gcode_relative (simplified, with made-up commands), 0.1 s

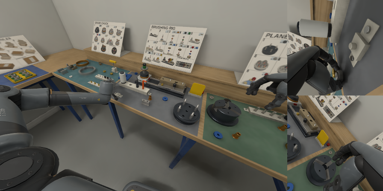R 500 -340 1086, 0 0 -100, 99 17 0, 62, tips 17 7 124, 27 86 125, 6 86 125, -13 40 67. L 631 443 878, 18 68 -71, -98 11 -14, 11, tips 16 -27 123, 25 -65 125, 6 -44 71, -13 -40 64. Base. Head 15 42. Camera 131 21 1339, 72 19 -67, 26 -97 0

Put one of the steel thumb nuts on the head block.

T1 G91 G1 X0.0 Y0.0 Z0.0 A0.0 B0.0 C0.0 S62.5
T2 G91 G1 X0.0 Y0.0 Z0.0 A0.0 B0.0 C0.0 S0.0
T2 M100 (thumb) -0.1 -2.0 -1.0
T2 M100 (index) 0.0 1.1 -1.3
